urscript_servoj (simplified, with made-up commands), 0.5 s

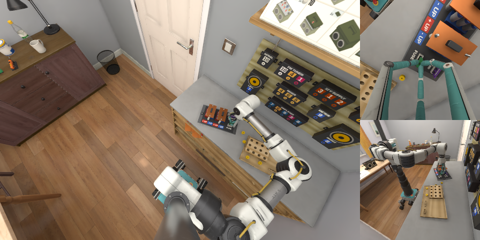R joints 85 21 -92 92 84 -85 52, 606 -6 63, -1 2 -100, 94 33 -1, 3, tips 0 -10 198, 4 5 197, -4 5 198. Torso joints 363. Base. Camera 51 33 1045, 31 26 -92, 63 -77 0
servoj([1.4850, 0.3739, -1.6053, 1.6052, 1.4728, -1.4828, 0.9024])
rq_move(251)
set_thumb([0.000, -0.010, 0.198])
set_index([0.004, 0.005, 0.197])
set_middle([-0.004, 0.005, 0.198])
set_torso([0.363])
set_base([0.000, 0.000, 0.0000])

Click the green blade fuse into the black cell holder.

servoj([1.4707, 0.3616, -1.6127, 1.5815, 1.4682, -1.4802, 0.8926])
rq_move(186)
set_thumb([0.000, 0.021, 0.184])
set_index([-0.029, -0.018, 0.177])
set_middle([0.028, -0.019, 0.176])
